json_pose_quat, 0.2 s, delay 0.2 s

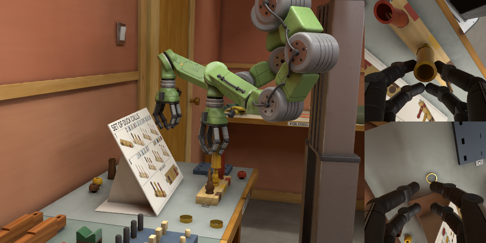R 448 -293 1006, 0 0 -100, -91 42 0, 14, tips 18 -15 147, 18 15 147, -18 15 147, -18 -15 147. L 259 -31 969, 1 0 -100, -65 76 -1, 21, tips 18 18 146, 18 -19 146, -18 -8 143, -18 8 143. Base. Camera 230 1471 1301, 9 -98 -15, -100 -9 3
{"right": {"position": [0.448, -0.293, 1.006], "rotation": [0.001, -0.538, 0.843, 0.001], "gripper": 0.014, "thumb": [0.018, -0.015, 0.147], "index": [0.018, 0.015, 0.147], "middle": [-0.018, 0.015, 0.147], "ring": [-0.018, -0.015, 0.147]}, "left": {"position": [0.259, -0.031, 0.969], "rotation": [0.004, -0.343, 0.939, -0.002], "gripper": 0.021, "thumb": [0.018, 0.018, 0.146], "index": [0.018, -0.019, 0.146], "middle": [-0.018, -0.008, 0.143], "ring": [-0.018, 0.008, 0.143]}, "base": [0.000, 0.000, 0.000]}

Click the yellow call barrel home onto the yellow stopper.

{"left": {"position": [0.260, -0.031, 0.938], "rotation": [0.005, -0.343, 0.939, -0.003], "gripper": 0.006, "thumb": [0.018, 0.011, 0.143], "index": [0.020, -0.008, 0.143], "middle": [-0.018, -0.007, 0.143]}}
